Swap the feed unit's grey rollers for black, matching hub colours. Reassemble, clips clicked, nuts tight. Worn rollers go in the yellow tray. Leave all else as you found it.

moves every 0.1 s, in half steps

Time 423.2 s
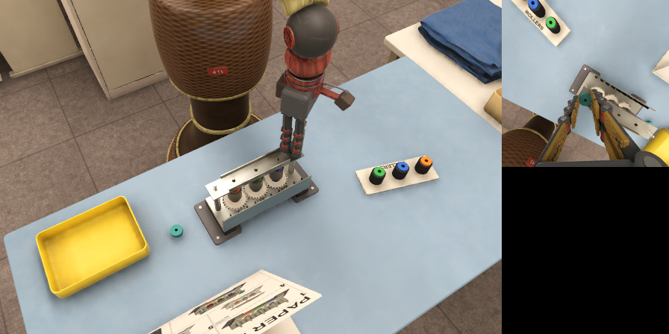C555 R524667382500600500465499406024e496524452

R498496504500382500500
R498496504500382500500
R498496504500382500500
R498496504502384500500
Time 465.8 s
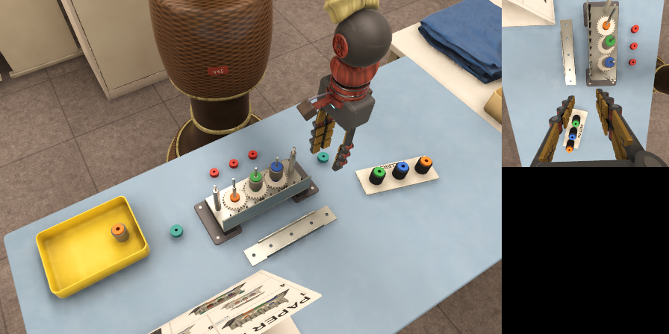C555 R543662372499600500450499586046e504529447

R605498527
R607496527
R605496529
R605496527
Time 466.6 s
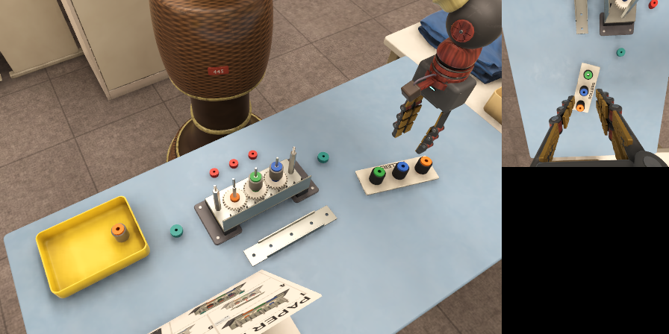C555 R588663383499600500450499586046e526538451

R595528527
R581550522
R555568515
R530572509
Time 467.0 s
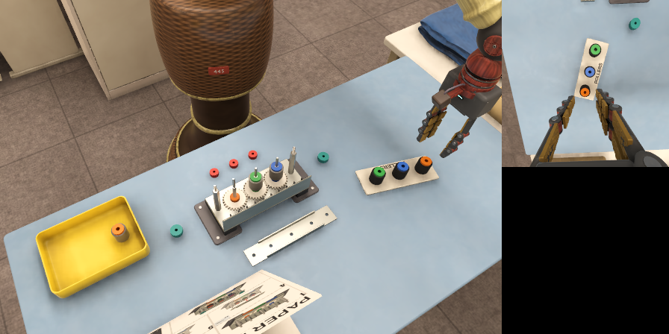C555 R604674386498600500450499586046e538550450

R508556504
R500534502
R496514502
R498506504500500498500
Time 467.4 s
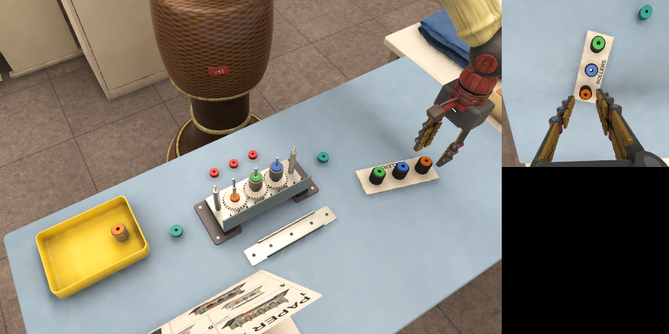C555 R605682387499600500450500586046e540555449

R498500502
hold
hold
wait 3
R496494502
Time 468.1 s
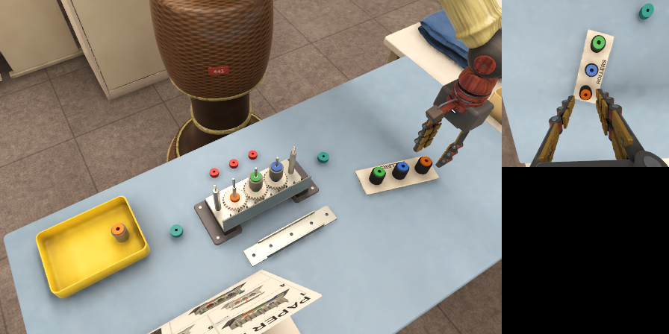C555 R605682387500600500450500586046e540555448

R494494502
hold
R496496504
hold
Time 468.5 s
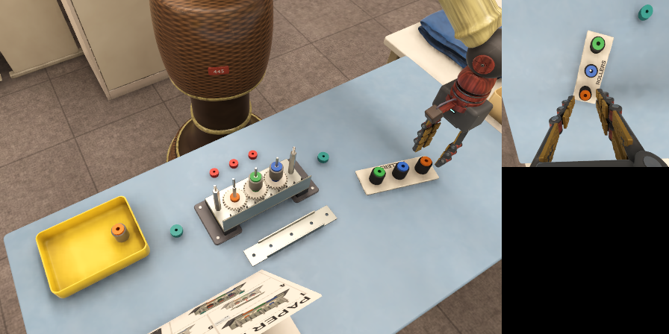C555 R604682387500600500450500586046e540555448

R498496502
R498502500
R496522500
R496538502
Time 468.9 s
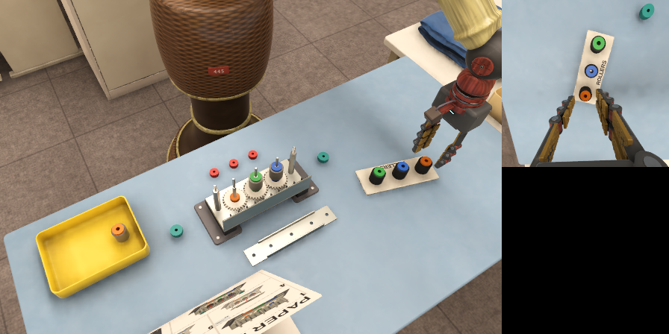C555 R604684386500600500450500586046e540556448

R498540502
R498528502498500500478
R498514502
hold
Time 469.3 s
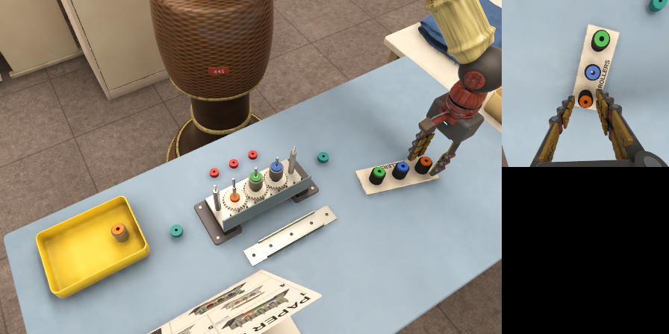C555 R604691386499600500450500586046e541560447

hold
hold
hold
hold
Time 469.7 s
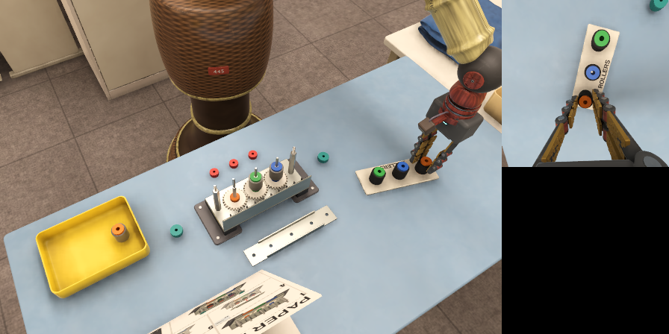C555 R604691386500600500450500586031e541560447

hold
hold
R498476502
R498452504500500498492
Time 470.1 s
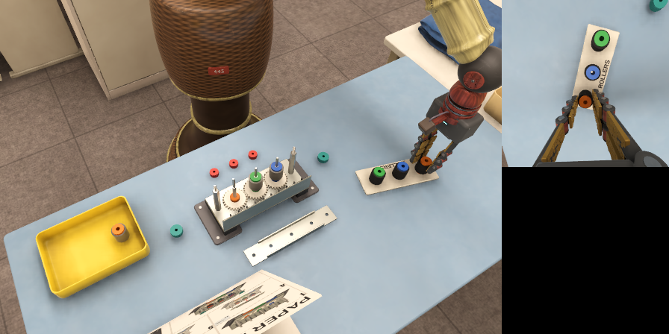C555 R604690387499600500450500586030e541560447

R496418502
R492400502
R482388499
R464394496502500502500
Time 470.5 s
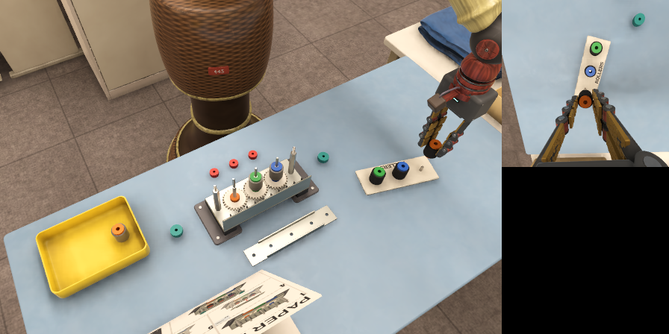C555 R602672386501600499450501586030e536548451

R440410489
R417430482
R401456479
R391474479
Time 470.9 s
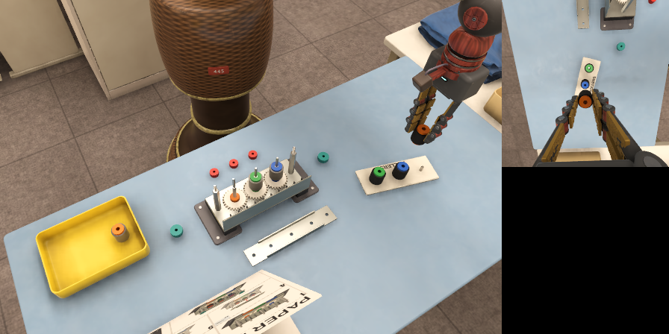C555 R587657383501600500450500586030e526536452

R389490480
R389494478
R389496478
R389496478
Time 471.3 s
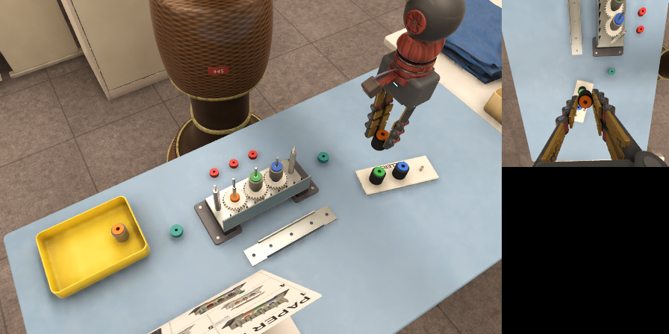C555 R565657378501600500450500586030e514530452

R389496478
R389496478
R387496480
R389496480
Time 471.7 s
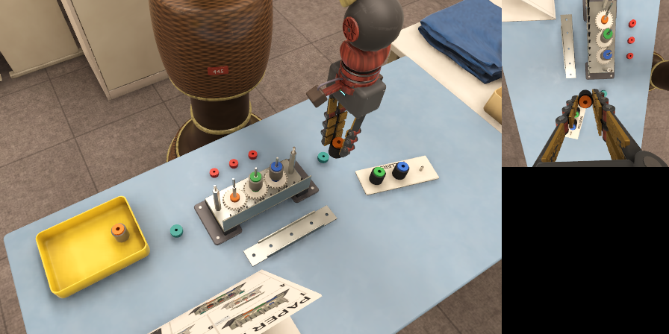C555 R542657373501600500450500586030e503526451

R389496478
R389496478
R389496478
R389496478
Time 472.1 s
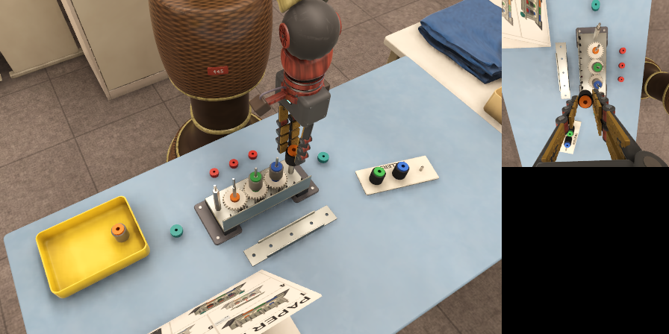C555 R519657368501600500450500586030e492524449

R389498478
R393498481
R407502483
R425508486
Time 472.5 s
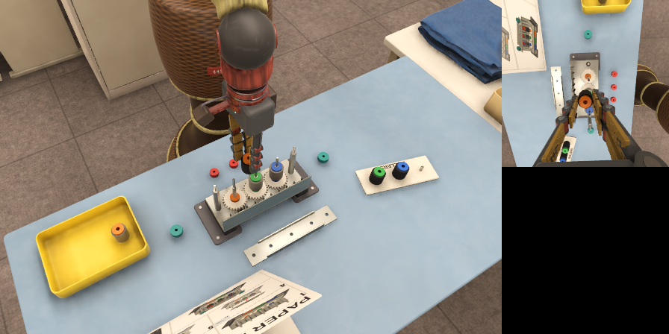C555 R497657364501600500450500586030e482524447

R454518494
R480524499
R496516502
hold
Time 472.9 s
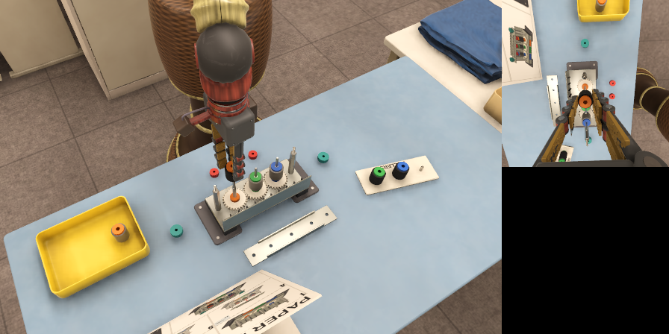C555 R491662363500600501450499586030e480526444

hold
R498496502
hold
hold
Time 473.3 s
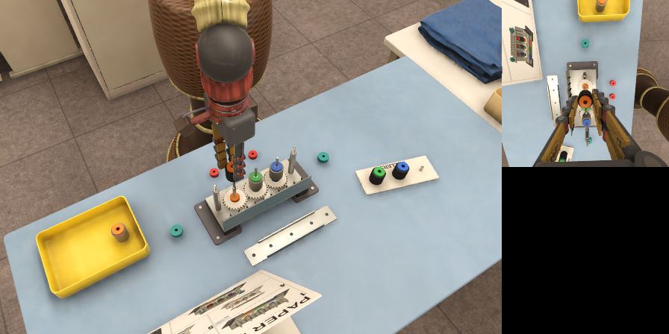C555 R491662363500600500450500586030e480526445

hold
R498498500
hold
hold
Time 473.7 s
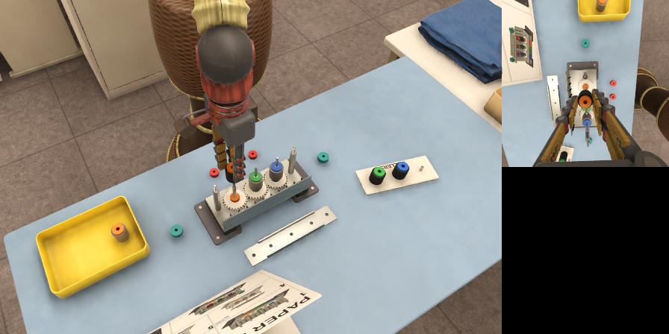C555 R491662362500600500450500586030e480527444

hold
hold
R498502504
R498508504
R498516504
